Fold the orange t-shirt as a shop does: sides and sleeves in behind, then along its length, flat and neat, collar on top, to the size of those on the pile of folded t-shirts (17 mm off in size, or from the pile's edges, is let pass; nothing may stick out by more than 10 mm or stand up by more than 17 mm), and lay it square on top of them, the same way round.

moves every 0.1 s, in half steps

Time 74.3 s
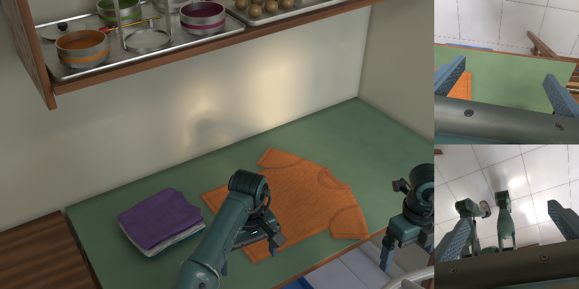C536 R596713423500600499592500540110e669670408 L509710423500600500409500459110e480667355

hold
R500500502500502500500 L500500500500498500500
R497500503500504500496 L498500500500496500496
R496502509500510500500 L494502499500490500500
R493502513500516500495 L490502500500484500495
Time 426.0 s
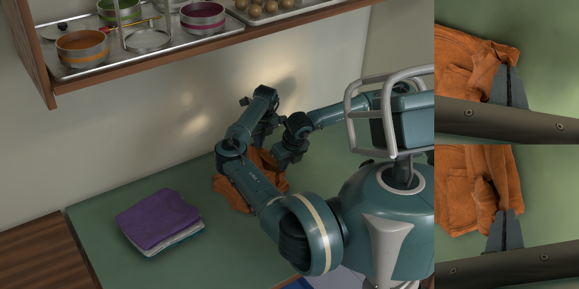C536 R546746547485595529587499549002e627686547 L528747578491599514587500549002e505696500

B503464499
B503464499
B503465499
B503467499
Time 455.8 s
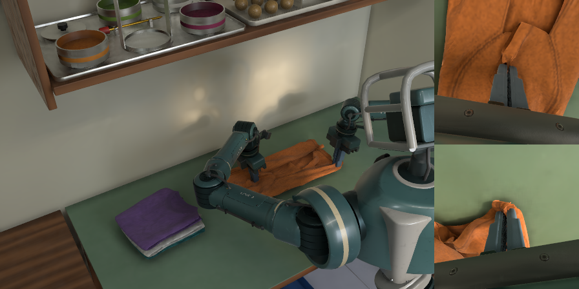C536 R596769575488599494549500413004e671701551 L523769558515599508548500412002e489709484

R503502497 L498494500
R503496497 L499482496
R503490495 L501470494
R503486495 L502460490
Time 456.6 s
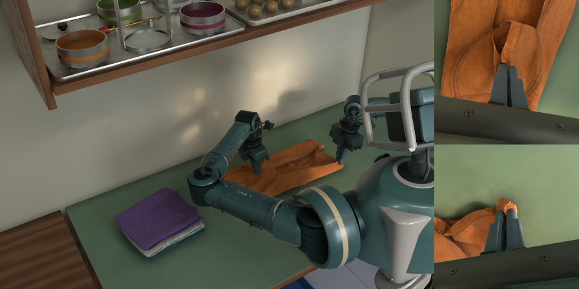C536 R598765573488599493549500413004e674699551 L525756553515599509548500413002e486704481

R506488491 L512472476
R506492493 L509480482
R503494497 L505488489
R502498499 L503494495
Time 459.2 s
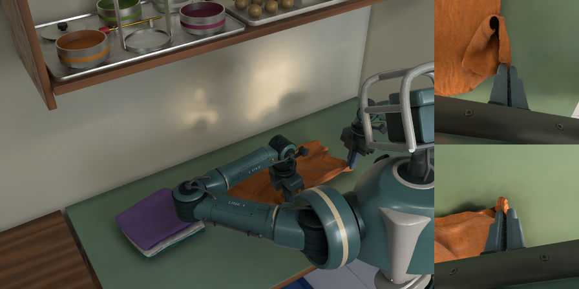C536 R605763564488599493549500413004e684698547 L546755515515599508549500413002e477704466

R503506495 L511524480
R503504497 L505516489
hold
L500502498
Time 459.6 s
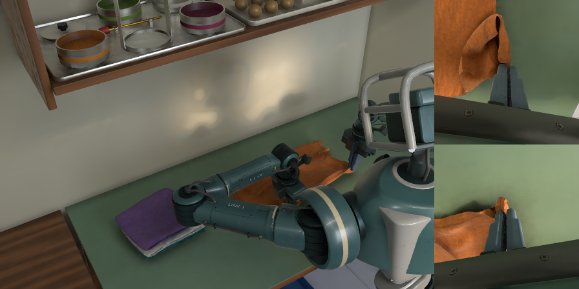C536 R606764563488599493549500413004e684698547 L548758512516598509549500413002e477706465

hold
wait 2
R500502500499500498500 L503506495496500499500
R500504498495500497500 L507512489494500499500
R501508496491500496500 L511522480491500496500
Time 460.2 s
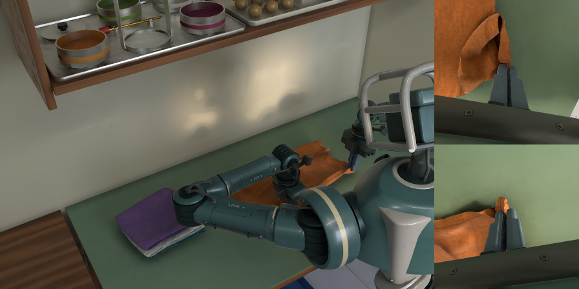C536 R606765563489599491549498413004e683698547 L549760511516598507549498413002e477706466

R501512496487500493500 L513528472487500493500
R503514497485498492500 L514532467483500492500
R503514497487498493500 L516532469483500494500
R503510497489500493500e484496506 L514524477489500495500
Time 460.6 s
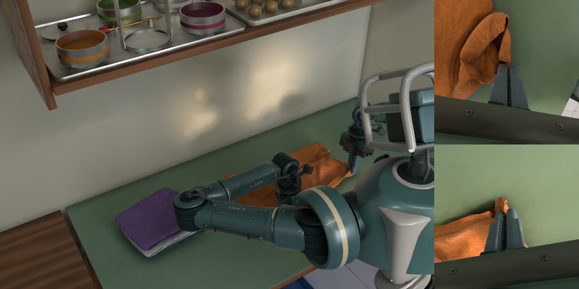C536 R607767562494598482549487414004e680700549 L552766505521598497548486413002e478710465

R500508498493500496505 L508516483493500496510
R500504498 L505508489497500497507
R503502495498500500508 L504502493498500500511
R504498493 L503498495
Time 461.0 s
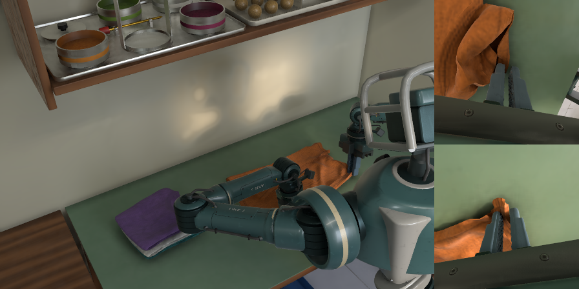C536 R607768561496598478549483414015e679699549 L553768502523597494548483414012e478712465

R504498493 L503498495
R504498491 L504500493
R507500489 L505500489
R508500485 L505500487
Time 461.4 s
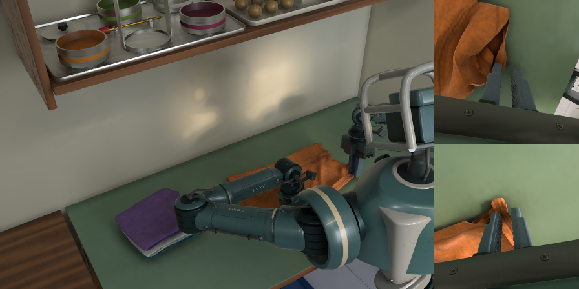C536 R608768559496598478549483414015e680699549 L554768500523597493548483414015e478712465

R511500482 L508500485
R511500482 L508498483
R511498482 L508496483
R508494483502500500500 L508494485
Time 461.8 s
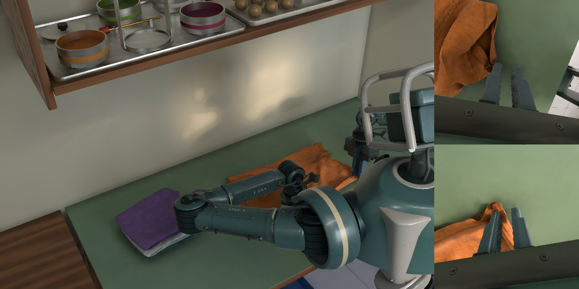C536 R610768555496598478548483414015e683699547 L556767497523597494548483414015e478712465

R508486483 L507488487502500500500
R507474487504500501500 L505476489504500501500
R505464489505500503500 L504464491505500503500
R504454493507500504500 L503454495507500504500
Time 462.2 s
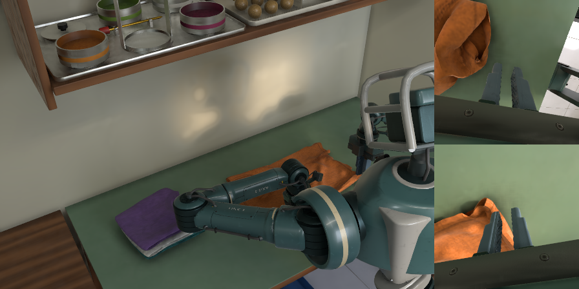C536 R612763553495598481549486414015e687697546 L557763495522598496548486414015e478710465

R503448495507500504500 L503448497507500504500
R501450496507500504500 L500450498507500504500
R500458500505500503500 L500460500505500503500
R500474500504500501500 L500474500503500503500
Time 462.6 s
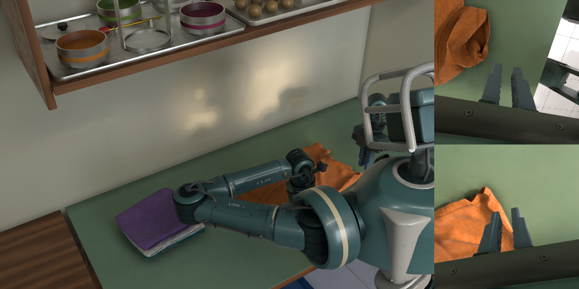C536 R612753552492599486549492413015e690693544 L558752495519598501549492413015e478705467

R500486500502500500500 L500486500501500502500
R500494500 L500492500
hold
hold
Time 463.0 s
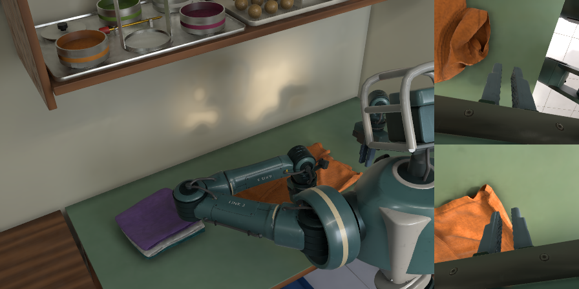C536 R612751552492599487549493413015e690693544 L558750495518598502549493413015e478704468

hold
R497498505 L497500505
R495496511502500500500 L493498513
R491494520 L486496523502500500500e496492493
R486494532501500502504 L480494532502500500504e494488490
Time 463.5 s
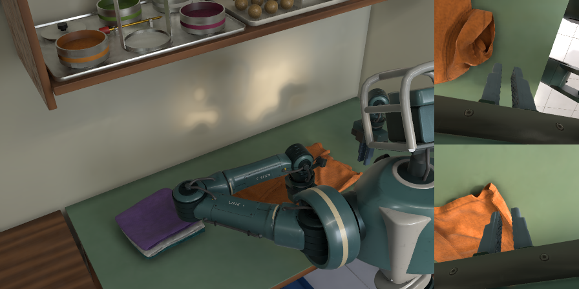C536 R611750554491599488549494413015e689692545 L556750497518598502549493413015e478703467

R481494545 L472494545502500500500
R477494552502500500504 L468494554502500500505
R473494557504500501500 L464494561504500501500
R473496559 L462496563504500501500
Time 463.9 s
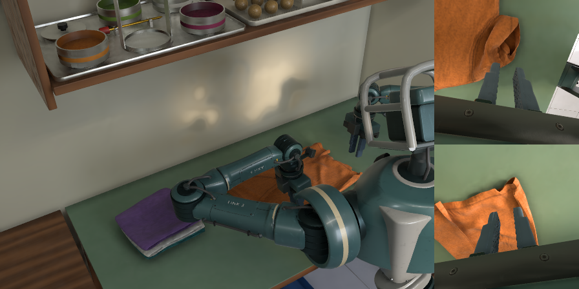C536 R606749565490599489549495413021e683692548 L549749508518598504549495413020e477702465

R471498559503500503500 L461500565504500501500
R469500560503500503505 L461502565504500501505
R469504560 L462504563503500503500
R469508558504502501500 L460508562503500503500
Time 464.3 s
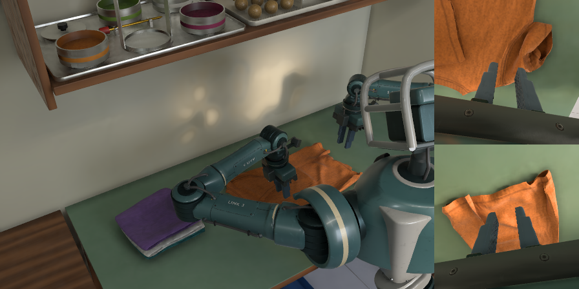C536 R599749577489599491549497413026e673692551 L540749521517598506549497413025e477702466

R470514556e452498511 L462514561504500501500
R472516553503500503503e454502509 L466516555504500501503e507502512
R476514546 L471514549e504498509
R481512534 L478512540
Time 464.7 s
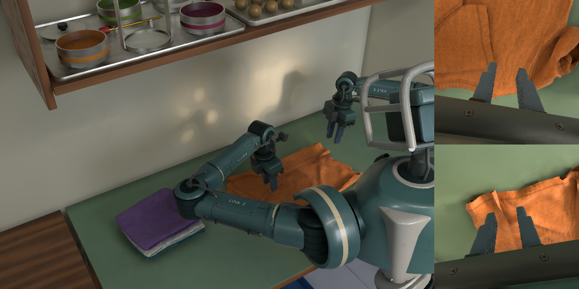C536 R593752588488599492549499413029e663693552 L533752532516598508549499413028e479703469

R488510524502500500500 L485510525502500500500
R492504515 L490506514
R496502507 L494502507502500500500
hold
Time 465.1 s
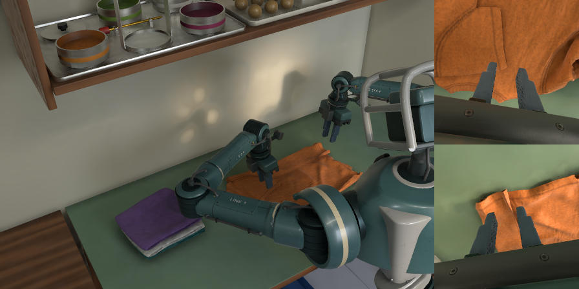C536 R591753592488599493549500413029e660694553 L530754536516598508549500413028e479703470

L500500500
hold
hold
R500502500 L500504500
R500508500 L498508501
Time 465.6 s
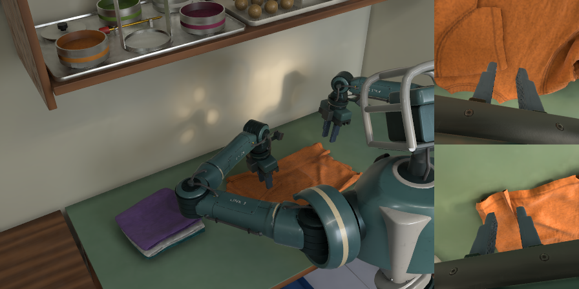C536 R591753592487599493549500413029e660694553 L530754536515598509548500413028e479703470

R500516500 L497514503
R500522502500500500497 L495520505500500500497
R501528502 L494526507
R501532502 L494528507
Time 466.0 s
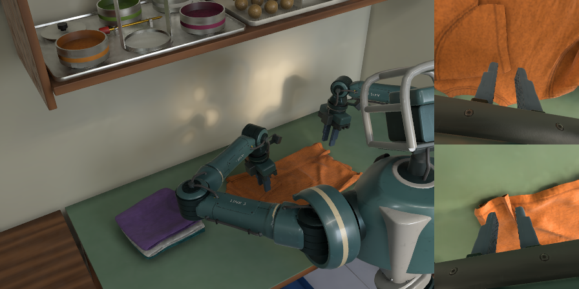C536 R591758592487599493549500413026e659697553 L529759537515598509548500413025e479705470

R500530502 L494528507
R500530502500502500500 L494528507
R500528502 L494526507
R500524502 L495524505
